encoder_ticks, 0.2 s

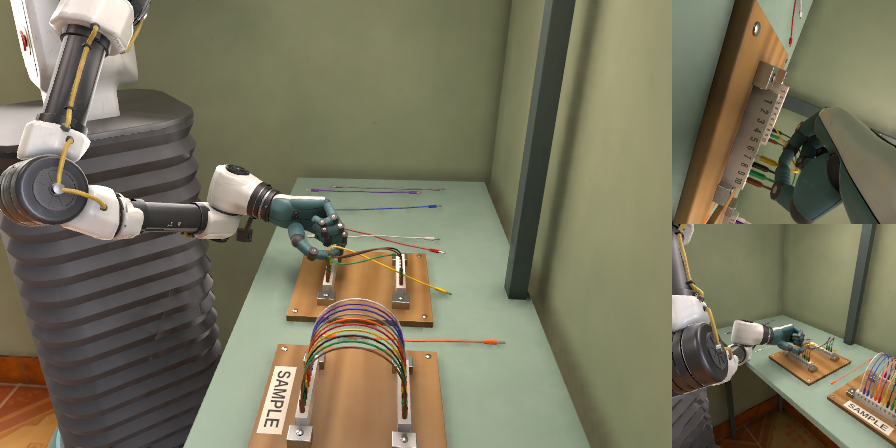R joints -39 25 112 -61 -62 28, 226 -480 58, -8 -93 -36, 100 -9 0, 0, tips 18 39 108, 19 51 109, 6 43 74, -10 40 66, -21 39 60. Torso joints 366. Base. Camera -227 -1154 513, 51 74 -44, 82 -57 -1
1602,2337,3321,1353,1339,2363,0,18,39,108,19,51,109,6,43,74,-10,40,66,-21,39,60,366,0,0,2048

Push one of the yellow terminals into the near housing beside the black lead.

1602,2336,3318,1351,1340,2365,0,18,44,104,20,46,105,6,43,74,-10,41,66,-21,39,59,366,0,0,2048
